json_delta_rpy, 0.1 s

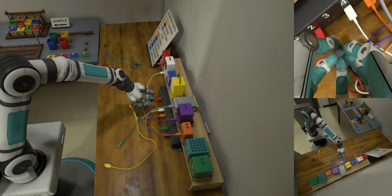R 605 301 64, 60 0 -80, -80 -2 -60, 10, tips 0 -24 147, 12 -3 148, 5 5 145, -6 5 145, -14 -4 148. Base. Camera 511 -348 906, 8 62 -78, 99 -12 1

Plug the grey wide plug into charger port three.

{"arm": {"grip": 0.00}}
